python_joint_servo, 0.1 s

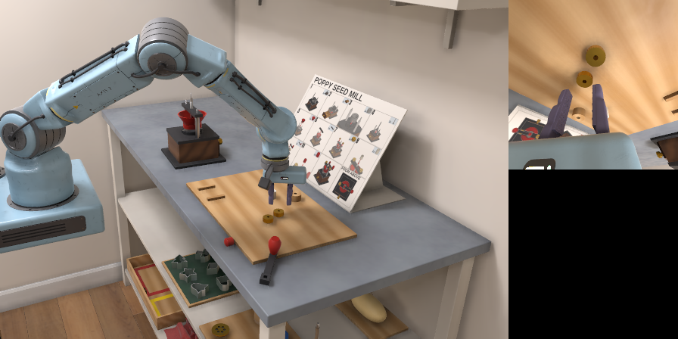R joints 46 54 34 90 -53 55 -71, 577 -243 57, 0 0 -100, -87 50 0, 33. Torso joints 585. Camera 16 -1249 644, 41 82 -40, 90 -44 2
arm.servo_j([0.804, 0.950, 0.597, 1.579, -0.923, 0.961, -1.239])
arm.gripper.move(0.033)
torso.move(0.585)

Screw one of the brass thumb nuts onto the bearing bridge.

arm.servo_j([0.797, 0.978, 0.580, 1.581, -0.932, 0.926, -1.215])
